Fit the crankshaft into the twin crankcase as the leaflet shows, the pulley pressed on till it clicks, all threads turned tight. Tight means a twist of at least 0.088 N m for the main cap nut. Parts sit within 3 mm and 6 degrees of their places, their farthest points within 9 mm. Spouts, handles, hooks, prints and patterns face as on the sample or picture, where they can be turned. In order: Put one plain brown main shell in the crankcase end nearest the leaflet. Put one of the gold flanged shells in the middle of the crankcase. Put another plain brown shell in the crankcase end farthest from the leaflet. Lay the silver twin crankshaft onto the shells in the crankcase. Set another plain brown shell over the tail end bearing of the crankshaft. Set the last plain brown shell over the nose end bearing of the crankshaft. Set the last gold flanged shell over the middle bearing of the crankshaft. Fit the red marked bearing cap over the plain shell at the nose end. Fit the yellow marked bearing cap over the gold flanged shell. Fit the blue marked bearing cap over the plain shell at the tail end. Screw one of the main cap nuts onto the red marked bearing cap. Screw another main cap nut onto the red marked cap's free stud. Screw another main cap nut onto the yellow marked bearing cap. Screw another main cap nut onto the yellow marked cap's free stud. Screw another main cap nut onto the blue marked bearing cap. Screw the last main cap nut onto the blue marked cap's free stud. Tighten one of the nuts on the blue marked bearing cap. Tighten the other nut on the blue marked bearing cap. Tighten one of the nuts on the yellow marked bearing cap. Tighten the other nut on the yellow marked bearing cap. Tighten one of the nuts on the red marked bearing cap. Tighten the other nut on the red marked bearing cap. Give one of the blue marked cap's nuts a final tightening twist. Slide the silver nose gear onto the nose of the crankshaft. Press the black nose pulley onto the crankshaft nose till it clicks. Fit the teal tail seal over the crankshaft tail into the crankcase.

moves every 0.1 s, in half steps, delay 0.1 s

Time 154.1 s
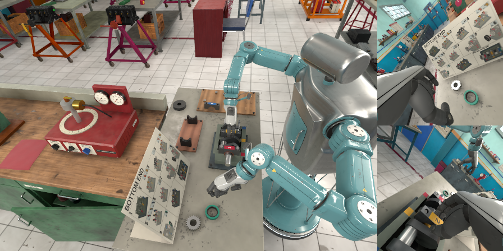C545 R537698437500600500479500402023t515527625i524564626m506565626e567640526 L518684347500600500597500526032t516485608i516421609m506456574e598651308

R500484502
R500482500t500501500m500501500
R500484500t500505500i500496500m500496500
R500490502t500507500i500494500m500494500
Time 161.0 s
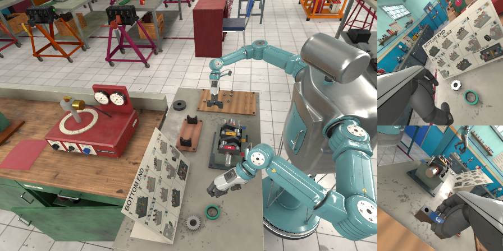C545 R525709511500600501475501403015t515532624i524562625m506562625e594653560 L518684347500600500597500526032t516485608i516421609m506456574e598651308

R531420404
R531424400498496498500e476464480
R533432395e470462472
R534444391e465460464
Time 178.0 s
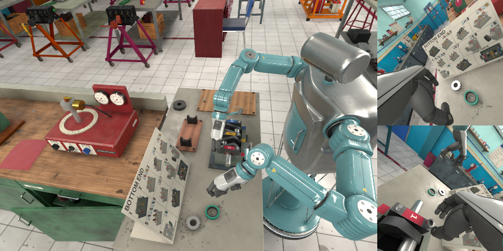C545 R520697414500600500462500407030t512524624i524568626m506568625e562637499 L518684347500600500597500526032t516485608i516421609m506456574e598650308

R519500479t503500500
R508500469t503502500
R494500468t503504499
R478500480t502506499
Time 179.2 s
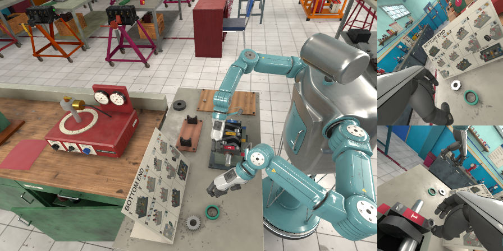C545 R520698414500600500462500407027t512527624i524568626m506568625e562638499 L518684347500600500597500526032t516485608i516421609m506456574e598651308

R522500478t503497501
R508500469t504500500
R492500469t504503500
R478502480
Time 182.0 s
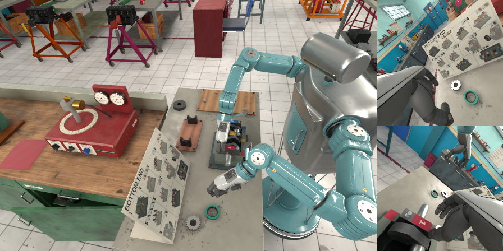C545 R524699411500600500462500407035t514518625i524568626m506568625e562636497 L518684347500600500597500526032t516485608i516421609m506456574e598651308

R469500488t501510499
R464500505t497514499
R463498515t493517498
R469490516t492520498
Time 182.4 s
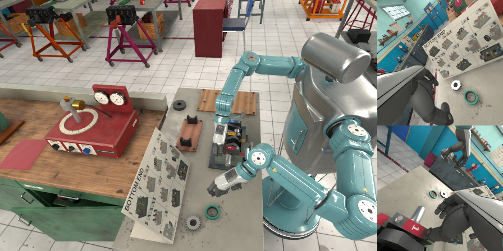C545 R521699409501600500462501407043t526511625i524568626m506568625e562639493 L518684347500600500597500526032t516485608i516421609m506456574e598651308

R475482510t487522498
R480474505t483522497
R484470505t481523497
Rt479523496
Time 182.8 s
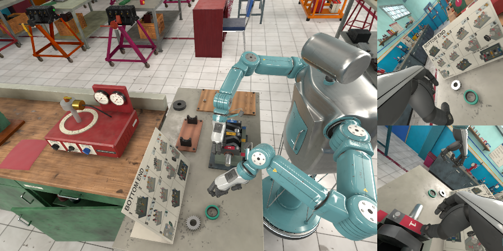C545 R519697410501600500462500408038t533516625i524568626m506568625e562639495 L518684347500600500597500526032t516485608i516421609m506456574e598651308

R482492503t479521495
R496500500t491502499
Rt500491503
Rt504488504
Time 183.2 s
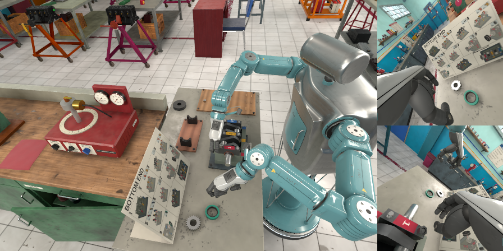C545 R517694411500600500462500407016t511538621i524568626m506568625e562638495 L518685347500600500597500526032t516485608i516421609m506456574e598651308

Rt504492502
hold
hold
R506490522500494500500i499499500
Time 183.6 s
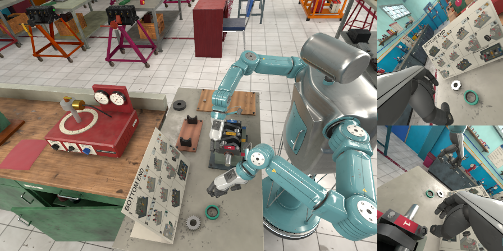C545 R517694411500600500462500407027t515526624i524568626m506568625e562638495 L518684347500600500597500526032t516485608i516421609m506456574e598651308

R511480545500488500500e503486546
R520470577500482500500e510484580
R527468600500476500500e513492597
R530474616500474498500e520502607
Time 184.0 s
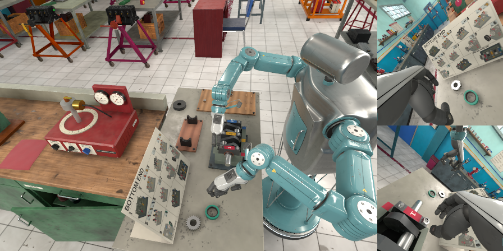C545 R520691420500600500470500405027t515526624i523567626m506568625e563636504 L518684347500600500597500526032t516485608i516421609m506456574e598651308

R531486622500472498500e526514606
R531498624502470498500e531526602
R533506624502470498500e537526594
R533512624500470498500e542524587
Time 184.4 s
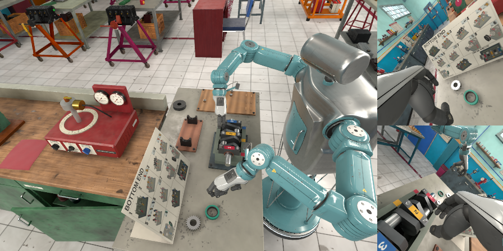C545 R526687445500600500489500401027t515526624i523567626m506568625e568639527 L518684347500600500597500526032t516485608i516421609m506456574e598651308

R533520622500470500500
R531526622502470500500
R531530622502472498500
R533534620502472498500e548528557
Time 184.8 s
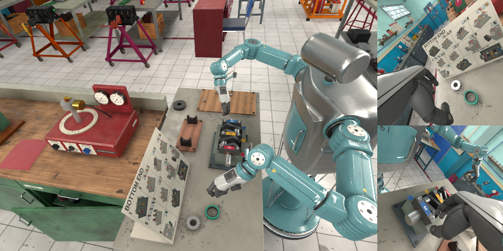C545 R533691471499600499511500401027t515526624i523567626m506568625e578645545 L518684347500600500597500526032t516485608i516421609m506456574e598651308

R533538618502472498500e548520549
R531540618502472498500e547520543
R531542618502472498500e543520535
R531546618502472500500e544520533
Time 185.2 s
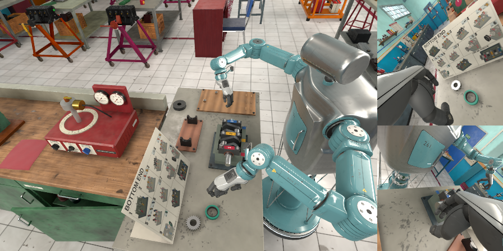C545 R540698496500600500531500405027t515526624i523567626m506568625e588650556 L518684347500600500597500526032t516485608i516421609m506456574e598651308

R528548616500472500500e540518527
R528550614502472498500e532518520
R530550614502472498500e527516516
R530552612502472500500e525516514
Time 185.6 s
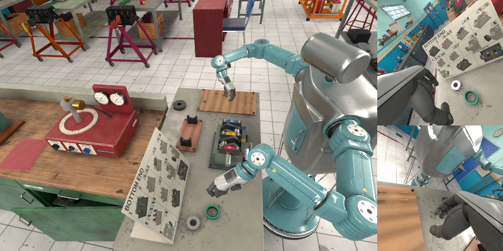C545 R546708521500600499549500413027t515526624i523567626m506568625e597654562 L518684347500600500597500526032t516485608i516421609m506456574e598650308

R528554612502474500500e521516511
R528552608502474500500e510514505
R527548602502476500500
R522538581502480500500
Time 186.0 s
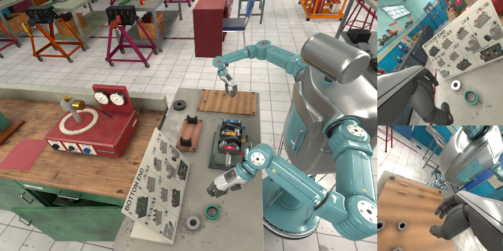C545 R552719545500600499565500424027t515526624i523567626m506568625e601657564 L518684347500600500597500526032t516485608i516421609m506456574e598651308

R514526557502486500500
R506512528
R501504508
hold
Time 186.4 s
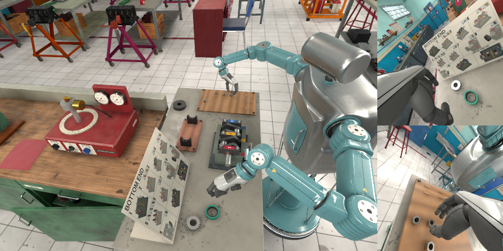C545 R556725558500600500573500432027t515526624i523567626m506568625e602659565 L518684347500600500597500526032t516485608i516421609m506456574e598650308

hold
hold
R500512500
R500524500
R500530502500500498500
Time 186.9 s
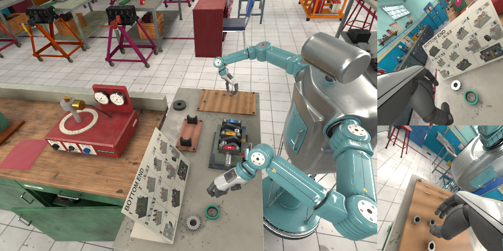C545 R556726558500600500573500432027t515526624i523567626m506568625e602660564 L518684347500600500597500526032t516485608i516421609m506456574e598650308

R500526500t500503500i500497500m500498501
R500514500t500505500i500495500m500496501
R500506500i500495500m500496500
Rt500504500i500494500m500494500
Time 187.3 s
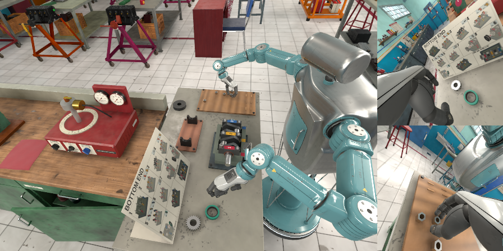C545 R556731558501600500573500432023t515528624i523565626m506567626e600662563 L518684347500600500597500526032t516485608i516421609m506456574e598650308

Rt500504500i500494500m500494500
Rt500504500i500494500
Rt500499500i500499500m500494500
Rt500501499i500498499m500499499
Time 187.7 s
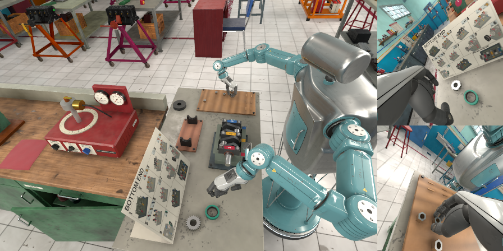C545 R556731558500600500573500432014t515531625i524559626m506560626e600662563 L518684347500600500597500526032t516485608i516421609m506456574e598650308

Rt501506498i500496498m500498498
Rt501511497i499495498m500498498
Rt501510498i499496499
Rt500508498m500497499
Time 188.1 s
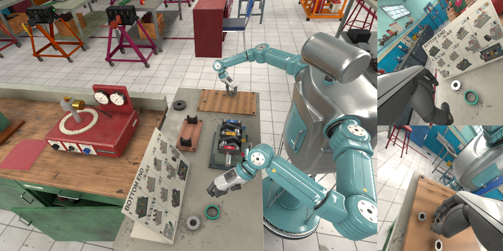C545 R556731558500600500573500432012t515532624i524558625m506559625e600662563 L518684347500600500597500526032t516485608i516421609m506456574e598650308

Rm500496499
Ri499495498
hold
R500498500t501508498
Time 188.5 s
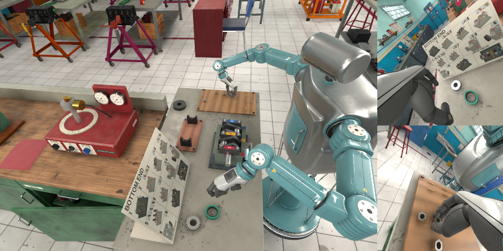C545 R556731558500600500573500432011t515533624i524558626m506560625e600662563 L518684347500600500597500526032t516485608i516421609m506456574e598650308

R500488498i499496499m500496498
R499474492t501509498
R498464466
R494456438500504500500
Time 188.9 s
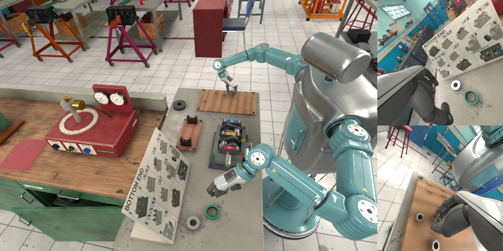C545 R556729557500600500573500432011t515532624i524558625m506559625e601661564 L518684347500600500597500526032t516485608i516421609m506456574e598650308

R490450411i499495498e500478502
R490444392500506500500t500509497m500495498e492476499
R489442382500506500500t500510497i499494498e485480493
R487442383498506500500e473484486
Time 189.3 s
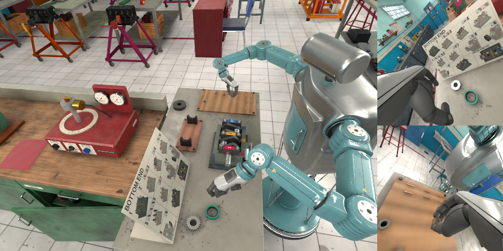C545 R554720543500600501572500430011t515533624i524558625m506559625e601657564 L518684347500600500597500526032t516485608i516421609m506456574e598651308

R487446381498506500500e466484480
R487450381498506500500e460482475
R487450381498506500500
R487452379498506500500
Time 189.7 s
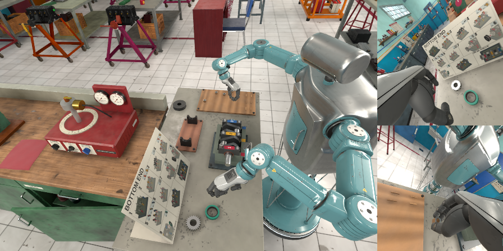C545 R551706514500600501568501427011t515533624i524558625m506559625e594653560 L518684347500600500597500526032t516485608i516421609m506456574e598650308

R487456377498506500500
R487460377498506500500e442478446
R487462377498506500500e444474440
R489464376500506500500e445476434
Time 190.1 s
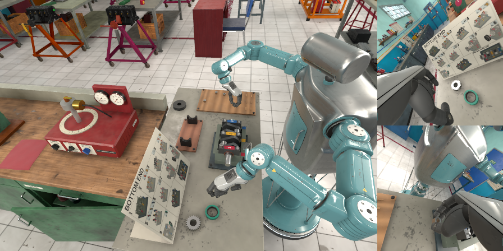C545 R549697488500600500565500424011t515533624i524558625m506559625e582649551 L518684347500600500597500526032t516485608i516421609m506456574e598651308

R487468377500506500500e446480426
R487474375498506500500e450482419
R487480373498506500500e453484411
R487488373498506500500e457490403
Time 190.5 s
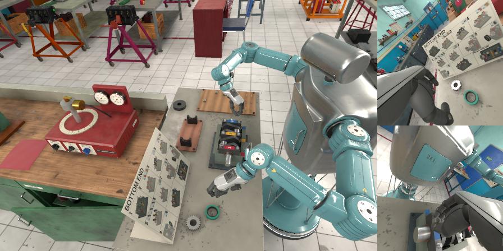C545 R546690461500600501561500421011t515533624i524558625m506559625e570644534 L518684347500600500597500526032t516485608i516421609m506456574e598651308

R487496371498508500500e465490398
R487502371498508502500
R487514377500506502500
R488526385500506502500
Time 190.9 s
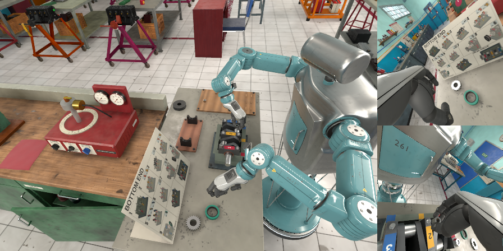C545 R544688434501600500557500418011t515533624i524558625m506559625e562642512 L518684347500600500597500526032t516485608i516421609m506456574e598650308

R490528411e494514416
R492524440498504502500e498510442
R494514472
hold
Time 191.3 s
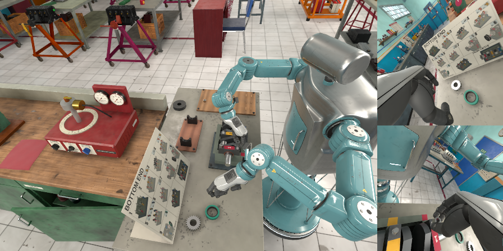C545 R542693414500600501555500416011t515533624i524558625m506559625e561645493 L518685347500600500597500526032t516485608i516421609m506456574e598651308

R498502500
hold
R500500500
hold
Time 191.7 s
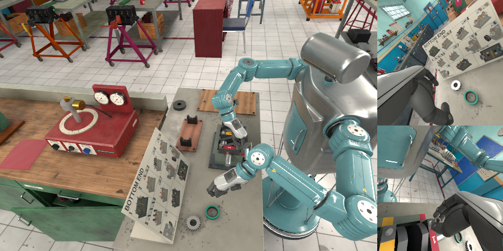C545 R541694413500600500554500416011t515533624i524558625m506559625e561646492 L518684347500600500597500526032t516485608i516421609m506456574e598651308

hold
R502506502
R502512502500498500500
R502514500
R500512500
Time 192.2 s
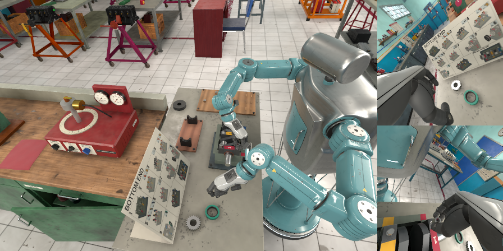C545 R542695413500600500555500416011t515533624i524558625m506559625e560646493 L518684347500600500597500526032t516485608i516421609m506456574e598651308

R500510500500506500500
R500506500500514500500
R500502500500528500500
R500500500500540500500e502474534
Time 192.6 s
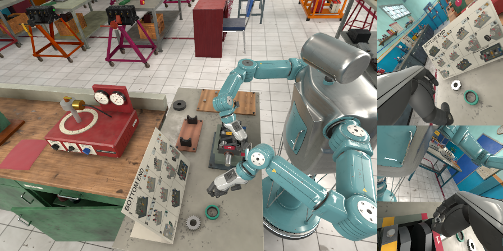C545 R542697413500600500551500414011t515533624i524558625m506559625e560647494 L518684347500600500597500526032t516485608i516421609m506456574e598651308

R500500500500552500500t502510497i499495499
R500500500500560500500
R500500500498558500500
R500500500498548500500
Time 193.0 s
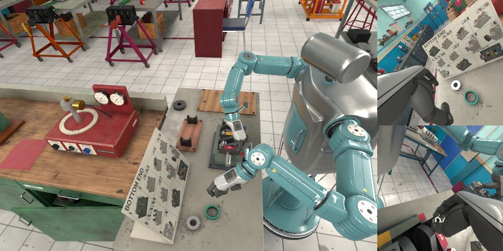C545 R542697413500600500517500401011t516533624i524558626m506559625e561641501 L518684347500600500597500526032t516485608i516421609m506456574e598651308

R500500500500534498500e510458503
R500500500500520498500
R500500500500510500500
hold
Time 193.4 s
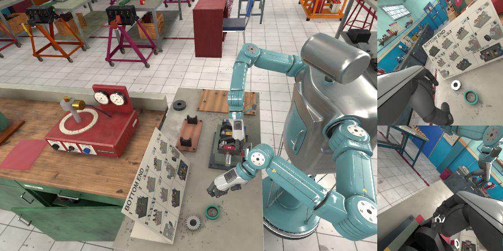C545 R542697413500600500491500400011t516533624i524557626m506559625e563632503 L518684347500600500597500526032t516485608i516421609m506456574e598651308

R502500500502502500500
hold
hold
hold
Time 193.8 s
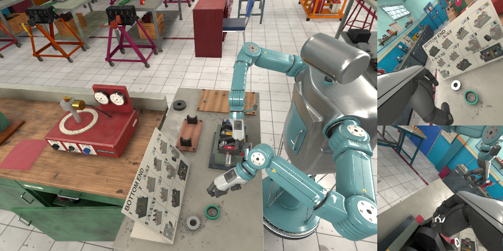C545 R542697413500600500488500401011t516533624i524557626m506559625e564631503 L518684347500600500597500526032t516485608i516421609m506456574e598651308

hold
R500500498t500505499i499497499m500497499
Rt500501500i500500501m500499500
R500500496t500499500i500501500m500501500
R500500494t500499500i500502500m500502500
R499498492t500499499i500503499m500503499
R499498488t501499500i500504500m500504500
